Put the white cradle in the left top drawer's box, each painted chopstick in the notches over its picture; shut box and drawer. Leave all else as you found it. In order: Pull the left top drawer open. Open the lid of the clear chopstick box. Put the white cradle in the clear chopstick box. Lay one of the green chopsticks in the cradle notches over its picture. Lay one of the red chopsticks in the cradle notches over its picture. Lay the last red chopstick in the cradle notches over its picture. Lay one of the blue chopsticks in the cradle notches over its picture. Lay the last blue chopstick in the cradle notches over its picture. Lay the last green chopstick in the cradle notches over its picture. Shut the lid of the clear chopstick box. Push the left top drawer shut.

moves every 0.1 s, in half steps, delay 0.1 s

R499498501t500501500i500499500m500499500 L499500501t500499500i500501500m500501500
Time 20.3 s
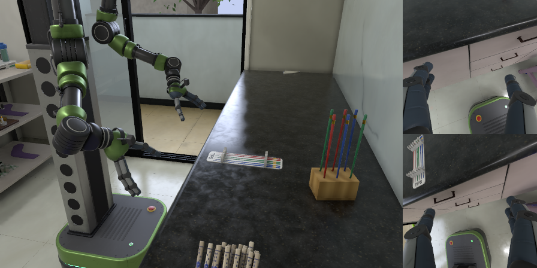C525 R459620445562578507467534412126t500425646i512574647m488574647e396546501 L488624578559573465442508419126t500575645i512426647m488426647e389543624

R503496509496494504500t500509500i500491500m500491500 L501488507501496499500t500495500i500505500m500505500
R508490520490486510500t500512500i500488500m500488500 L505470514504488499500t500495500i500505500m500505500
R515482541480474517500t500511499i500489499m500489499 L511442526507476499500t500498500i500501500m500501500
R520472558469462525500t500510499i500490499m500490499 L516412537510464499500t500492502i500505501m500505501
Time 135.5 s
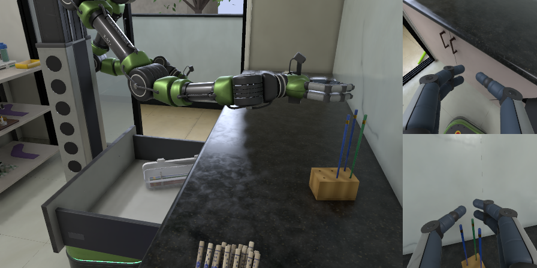C525 R587555433592498462462501408012t500485646i512514647m488514647e459564487 L496619630571564528536500407020t500520645i512482647m488482647e364580643

hold
R498512491t500498500i500502500m500503500
R499530481
R499548476
R501560477
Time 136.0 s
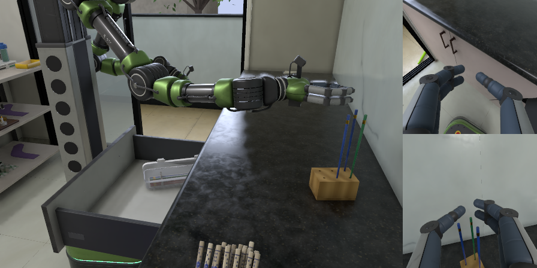C525 R588560430592498462462501408016t500483646i512516647m488516647e459563486 L496619630571564527536500407020t500520645i512482647m488482647e364580643

R499566486
R500566493
R500560500
R500552500
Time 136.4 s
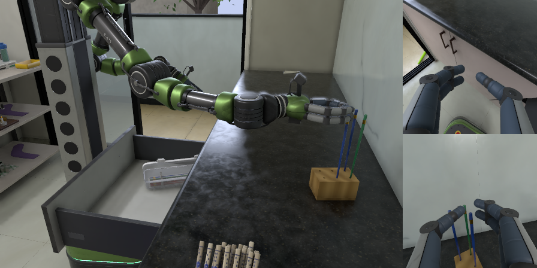C525 R588571428592498462462501408016t500483646i512516647m488517647e460561484 L496619630571564528536500407020t500520645i512482647m488482647e364580643

R500536503
hold
hold
hold
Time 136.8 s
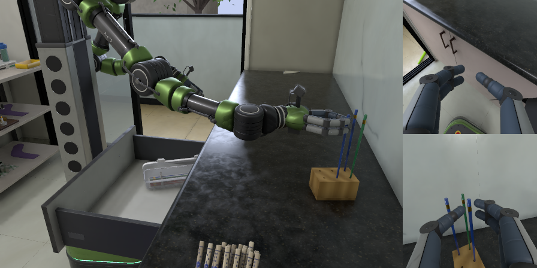C525 R588575428592498462462501408016t500483646i512516647m488517647e461559484 L496619630571564528536500407020t500520645i512482647m488482647e364580643

hold
hold
hold
R497496500
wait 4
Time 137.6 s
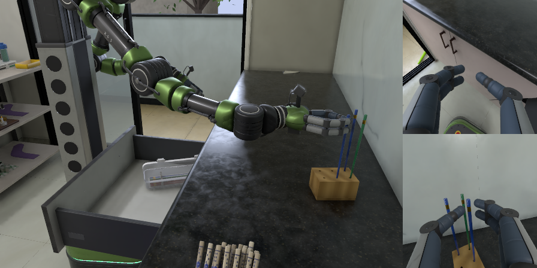C525 R588575428592498462462501408016t500483646i512516647m488516647e461559483 L496619630571564528536500407020t500520645i512482647m488482647e364580643

Rt500506500i500494500m500494500
hold
Rt500506500i500494500m500494500
Rt500506499i500494499m500494499
Ri500494499m500494499
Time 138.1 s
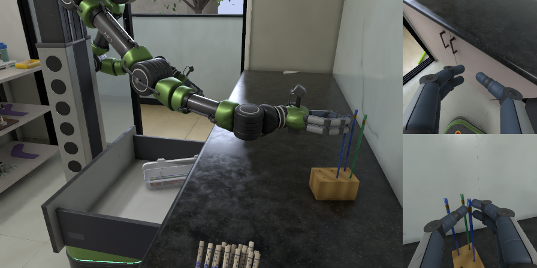C525 R588575428592498462462501408004t500489646i512510647m488510647e461559483 L496619630571564528536500407020t500520645i512482647m488482647e364580643

Rt500502499i500498499m500499499
Rt500504498i500497498m500498499
hold
hold
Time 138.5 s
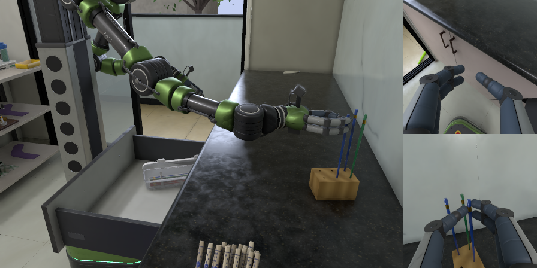C525 R588575428592498462462501408003t500489646i512510647m488510647e461559483 L496619630571564528536500407020t500520645i512482647m488482647e364580643

hold
hold
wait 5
R498476504t500506498i500494498m500495498
R497450502t500509496i500492497m500493497
